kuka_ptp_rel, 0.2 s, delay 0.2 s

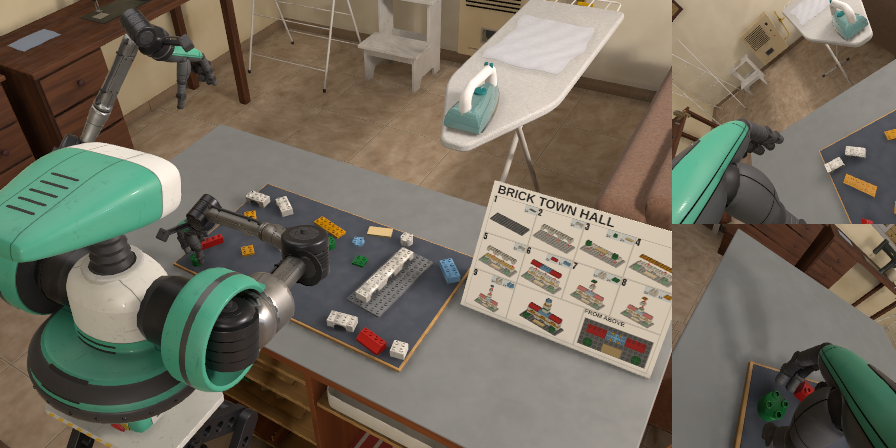R joints 83 0 -94 81 62 -49 23, 428 230 43, 0 0 -100, 42 91 0, 43, tips 15 18 124, 24 76 126, 6 76 125, -10 40 66, -22 40 59. L joints 97 33 -37 86 54 -114 30, 557 215 446, 0 0 -100, -100 0 0, 96, tips 15 12 123, 21 -106 124, 4 -106 125, -13 -107 122, -28 -104 102. Torso joints 241. Base. Camera -446 -755 1148, 65 41 -64, 47 -88 -8

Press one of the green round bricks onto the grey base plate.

R: PTP_REL {A1 -0.17, A2 0.03, A3 -0.08, A4 -0.11, A5 -0.10, A6 0.15, A7 -0.08}
R: GRIP(43.6)
